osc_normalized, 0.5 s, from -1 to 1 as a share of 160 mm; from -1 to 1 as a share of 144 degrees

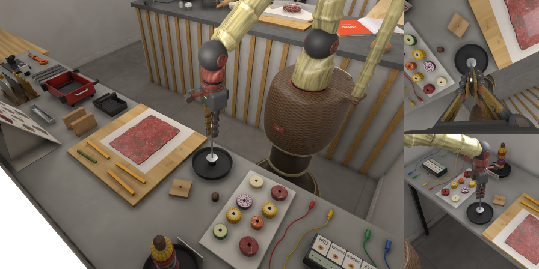R 613 2 181, 0 0 -100, -22 -98 0, 7. Base. Camera 1024 493 759, -43 -59 -68, -78 62 -4

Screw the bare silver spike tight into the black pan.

[0.015, 0.027, -0.004, 0.001, 0.001, -0.306, 1.00, 0.000, 0.000, 0.000]
